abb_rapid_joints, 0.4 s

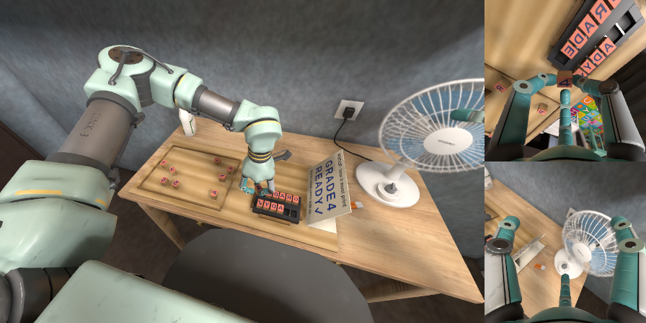R joints 49 73 0 135 -124 90 -77, 448 -314 388, 84 36 -41, 33 -93 -15, 142, tips 0 -82 147, 71 41 147, -71 41 147. L joints 104 23 -111 116 -109 84 -46, 417 67 83, 0 -1 -100, -37 -93 1, 22, tips 0 20 147, 19 -11 147, -13 -8 144. Torso joints 271. Base. Head 16 47. Camera 102 21 547, 66 19 -73, 28 -96 0
T_ROB_R: MoveAbsJ [48.9,73.3,-0.4,134.9,-123.7,90.4,-76.9], vmax, fine, tool0;
T_ROB_R: g_MoveTo 142.1;
T_ROB_R: Set_thumb [0.0,-81.8,146.7];
T_ROB_R: Set_index [70.7,40.8,146.7];
T_ROB_R: Set_middle [-70.7,40.8,146.7];
T_ROB_L: MoveAbsJ [103.8,23.0,-110.6,115.5,-109.0,83.7,-46.5], vmax, fine, tool0;
T_ROB_L: g_MoveTo 21.6;
T_ROB_L: Set_thumb [0.0,19.6,146.8];
T_ROB_L: Set_index [18.6,-11.0,146.7];
T_ROB_L: Set_middle [-13.2,-7.6,144.4];
Set_torso [271.2];
Set_base [0.0,0.0,0.0];
Set_head [16.3,46.7];

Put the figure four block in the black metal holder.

T_ROB_L: MoveAbsJ [105.4,20.3,-113.6,110.0,-105.1,80.5,-84.1], vmax, fine, tool0;
T_ROB_L: g_MoveTo 6.4;
T_ROB_L: Set_thumb [0.0,15.3,145.2];
T_ROB_L: Set_index [14.7,-5.0,144.5];
T_ROB_L: Set_middle [-13.1,-7.6,144.4];
Set_base [0.0,-0.2,0.0];
